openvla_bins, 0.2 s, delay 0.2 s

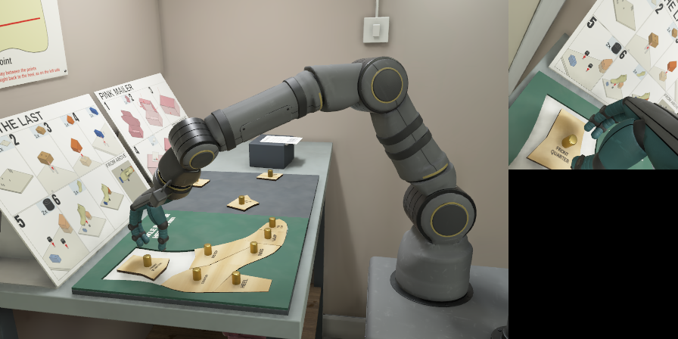R -180 127 820, 4 95 32, -83 -14 54, 32, tips 12 17 105, 21 62 106, 6 62 106. Base. Camera 1244, -3 -95 -31

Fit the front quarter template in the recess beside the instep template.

128 128 128 128 128 128 104 128 128 128 128 128 128 128 128 128 128 128 128
